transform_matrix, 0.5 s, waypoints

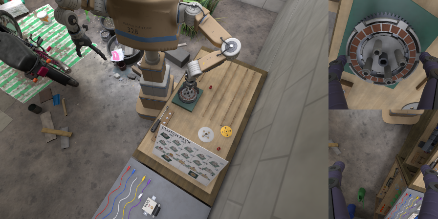R 340 -228 1274, 0 0 -100, 0 100 0, 126, tips 0 -74 146, 0 74 147. L 282 331 925, 0 0 -100, -17 99 0, 123, tips 0 70 146, 0 -70 147. Base. Camera 861 304 1961, -37 -11 -92, -19 98 -4
right matrix: -1.000 0.001 -0.001 0.340 0.001 1.000 0.000 -0.228 0.001 0.000 -1.000 1.274; gripper: 0.126; thumb: 0.000 -0.074 0.146; index: 0.000 0.074 0.147
left matrix: -0.985 -0.172 -0.001 0.282 -0.172 0.985 0.001 0.331 0.000 0.001 -1.000 0.925; gripper: 0.123; thumb: 0.000 0.070 0.146; index: 0.000 -0.070 0.147
base: 0.000 0.000 0.000

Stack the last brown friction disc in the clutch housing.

right matrix: -1.000 0.001 -0.002 0.340 0.001 1.000 0.000 -0.228 0.002 0.000 -1.000 1.274
left matrix: -0.985 -0.173 0.000 0.282 -0.173 0.985 0.001 0.331 -0.001 0.001 -1.000 0.920; gripper: 0.110; thumb: 0.000 0.069 0.146; index: 0.000 -0.070 0.148
